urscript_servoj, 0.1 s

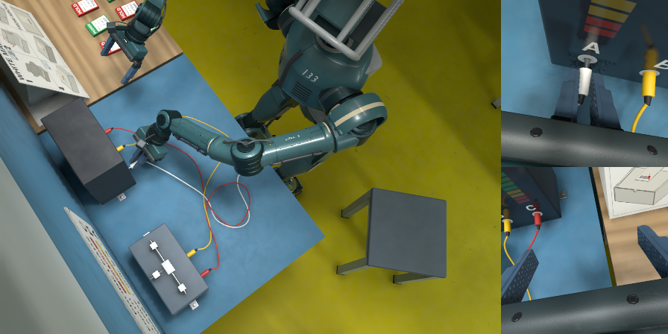R joints 112 61 -122 104 -114 38 45, 584 -294 986, 68 15 -72, 21 -98 0, 110. L joints 86 -5 -117 59 -129 63 98, 638 -17 855, 68 16 -72, 22 -98 -1, 13. Torso joints 387. Base. Camera 613 500 2227, -22 -25 -94, -90 41 10
servoj([1.9462, 1.0684, -2.1363, 1.8185, -1.9853, 0.6634, 0.7897]) # right
rq_move(0) # right
servoj([1.4927, -0.0859, -2.0463, 1.0342, -2.2521, 1.0922, 1.7156]) # left
rq_move(226) # left
set_torso([0.387])
set_base([0.000, 0.000, 0.0000])

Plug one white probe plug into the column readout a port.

servoj([1.9414, 1.0607, -2.1370, 1.8065, -1.9776, 0.6585, 0.7837]) # right
servoj([1.4752, -0.0985, -2.0458, 0.9542, -2.2526, 1.0486, 1.6725]) # left
rq_move(255) # left
